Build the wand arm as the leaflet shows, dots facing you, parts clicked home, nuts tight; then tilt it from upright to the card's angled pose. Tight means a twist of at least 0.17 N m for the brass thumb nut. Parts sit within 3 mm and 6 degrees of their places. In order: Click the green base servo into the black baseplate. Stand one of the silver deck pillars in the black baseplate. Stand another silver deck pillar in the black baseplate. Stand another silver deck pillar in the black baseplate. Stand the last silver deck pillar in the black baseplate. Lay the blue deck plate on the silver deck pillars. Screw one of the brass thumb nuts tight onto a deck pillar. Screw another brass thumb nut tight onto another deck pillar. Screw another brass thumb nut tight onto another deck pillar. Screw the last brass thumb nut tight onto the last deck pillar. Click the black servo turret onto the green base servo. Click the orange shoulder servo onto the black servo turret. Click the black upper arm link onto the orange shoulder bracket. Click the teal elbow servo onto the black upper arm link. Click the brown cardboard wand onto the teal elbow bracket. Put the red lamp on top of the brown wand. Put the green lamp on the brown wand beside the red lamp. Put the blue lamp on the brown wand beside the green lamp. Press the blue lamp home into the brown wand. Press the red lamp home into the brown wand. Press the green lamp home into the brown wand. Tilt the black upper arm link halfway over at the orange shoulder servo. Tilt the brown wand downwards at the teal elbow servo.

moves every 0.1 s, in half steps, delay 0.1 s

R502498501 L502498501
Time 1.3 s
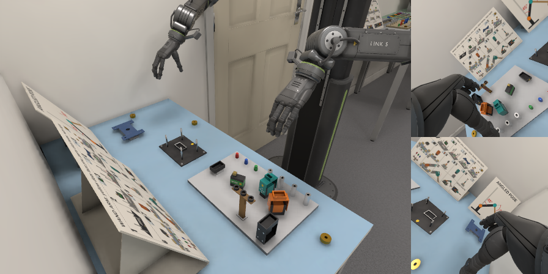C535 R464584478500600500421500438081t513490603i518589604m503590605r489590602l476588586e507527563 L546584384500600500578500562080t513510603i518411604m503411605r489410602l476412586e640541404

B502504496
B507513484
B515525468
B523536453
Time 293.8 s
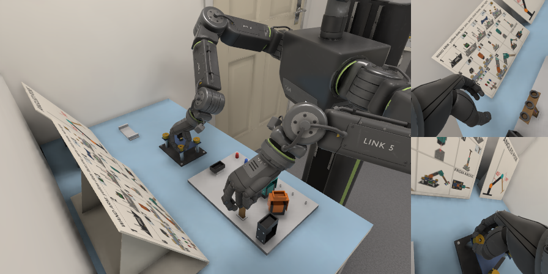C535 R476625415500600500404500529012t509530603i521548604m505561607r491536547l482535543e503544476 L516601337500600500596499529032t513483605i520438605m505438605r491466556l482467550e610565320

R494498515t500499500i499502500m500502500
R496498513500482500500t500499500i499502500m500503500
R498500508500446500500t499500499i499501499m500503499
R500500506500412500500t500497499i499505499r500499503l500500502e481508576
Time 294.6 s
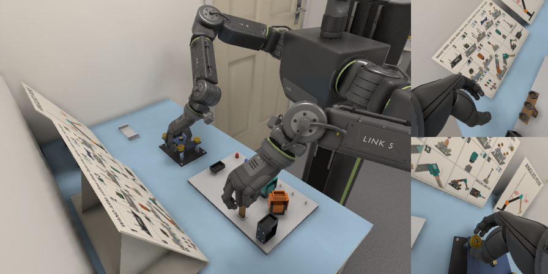C535 R475625417500600500403500476028t511520604i521559605m505562606r491535551l482534546e500545490 L516601337500600500596500529032t513483605i520438605m505438605r491466556l482467550e610565320

R503498503498380499500i499499500l500500501e495516569
R501498502498400499500m500499500r500500502l500500501
R499496504496436501500
Rl500500501
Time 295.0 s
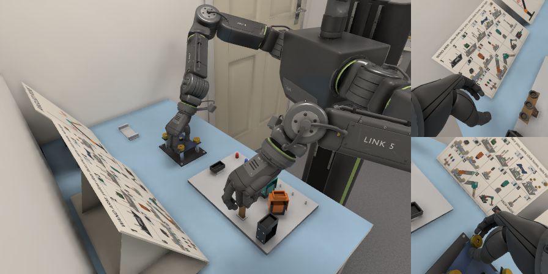C535 R475625417501600502437502422028t512519604i520559605m505559606r491535554l482533548e500546501 L516601337500600500596500529032t513483605i520438605m505438605r491466556l482467550e610565320

R499498502
Rr500499501l501500501
hold
hold
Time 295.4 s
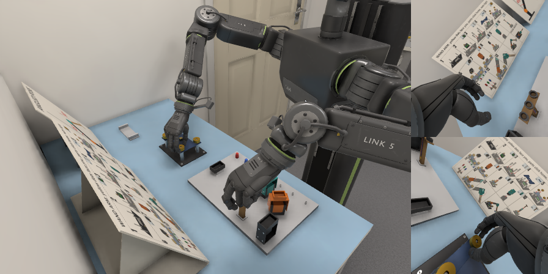C535 R475625417500600500448500415028t512519604i520559605m505559605r491534555l482533550e500547503 L516601337500600500596500529032t513483605i520438605m505438605r491466556l482467550e610565320

hold
R501498502
Rt500504501i500495500m500495500
hold
Rt500504500m500495500
Rt500505500i500496500m500496500
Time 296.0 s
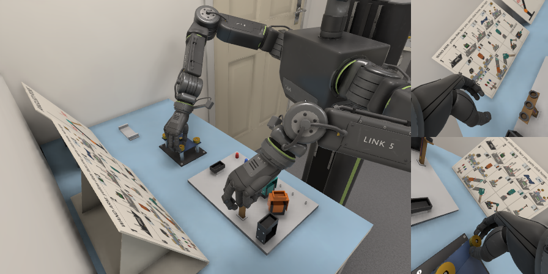C535 R475625417500600500448500415021t512522605i520555605m505555605r491534555l482533550e500547503 L516601337500600500596500529032t513483605i520438605m505438605r491466556l482467550e610565320

Rt502517495i499493498m500492497r500500499l500500499
Rt504532486i498485494m499485492r500500497l500500498
Rt506540477i497480491m499480489
Rt506537480i497482492m499483490l501500498
Ri497480492m500482491r500500498l501500498
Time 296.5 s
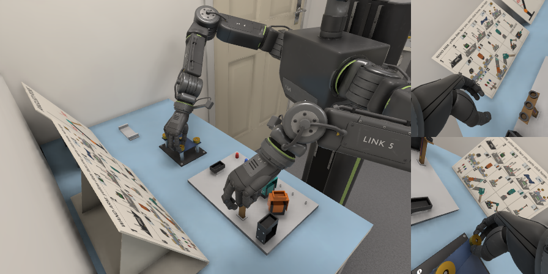C535 R475625417500600500448500415014t511526604i520554605m503551604r491534553l482533548e500547503 L516601337500600500596500529032t513483605i520438605m505438605r491466556l482467550e610565320

Rt506534482i497480492m501485492r500500498
R504496501500508500500t505530485i497483494m500486493r500500498l500500498
R506496502500522500500t503525489i495487495m499489494r500500498l500500498
R505498504499538502500t504520492i495489496m502491496r500500498
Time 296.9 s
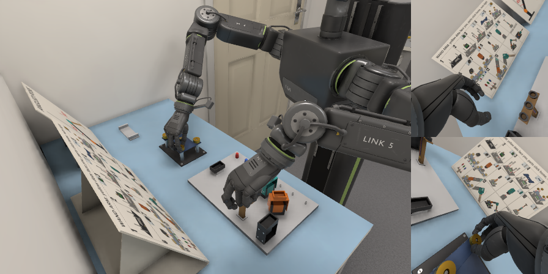C535 R475625417500600500446500416014t511526604i523553605m503552605r491534551l482533546e500547503 L516601337500600500596500529032t513483605i520438605m505438605r491466556l482467550e610565320

R505498505499548502500t504516495i496490497m502492497r500501498l500501498
R507498506499552502500t505514496i497491497m501493497r500501498
R507498506500554500500i497489497m500491497
R507498506500554500500m499490496r500501499l500501499
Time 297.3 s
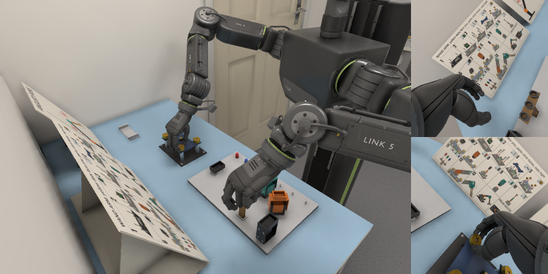C535 R475625417500600500427500432016t510526604i521555605m506555606r492534548l482534544e499548502 L516601337500600500596499529032t513483605i520438605m505438605r491466556l482467550e610565320

R505498505500554500500t506517495i497487496m499487495r500501499e500498471
R504500507500554500500t506518493i497486495m499485493
R504500507500554500500t507518493r500501499
R504500507500554500500
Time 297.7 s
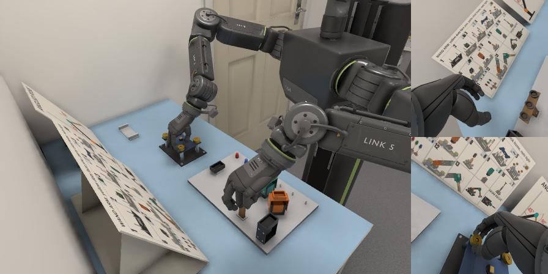C535 R475625417500600500410500456016t509527604i521555606m505556606r492535547l482535543e499548498 L516601337500600500596500529032t513483605i520438605m505438605r491466556l482467550e610565320

R505500505500554500500t509518493m500484493e502500455
R505498504500554500500t509520492i497482493
R508498500502554501500t509521492i497480493
R508498500502554501500
